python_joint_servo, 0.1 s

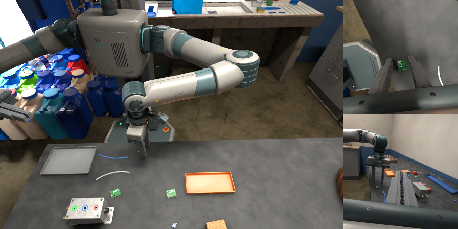R joints 66 57 -63 113 -28 30 -68, 591 -87 215, 17 98 0, 98 -17 -1, 4. L joints 102 51 -100 119 96 -85 157, 522 252 23, 0 0 -100, 100 -1 0, 40. Torso joints 587. Base. Camera 907 424 624, -69 -12 -71, -16 99 -1
right.servo_j([1.148, 0.992, -1.100, 1.968, -0.497, 0.521, -1.185])
right.gripper.move(0.004)
left.servo_j([1.773, 0.887, -1.745, 2.084, 1.673, -1.492, 2.740])
left.gripper.move(0.040)
torso.move(0.587)
base.move(0.000, 0.000, 0.000)

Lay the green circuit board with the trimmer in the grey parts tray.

right.servo_j([1.140, 0.991, -1.091, 1.963, -0.494, 0.529, -1.200])
right.gripper.move(0.000)
left.servo_j([1.769, 0.887, -1.746, 2.083, 1.668, -1.488, 2.738])
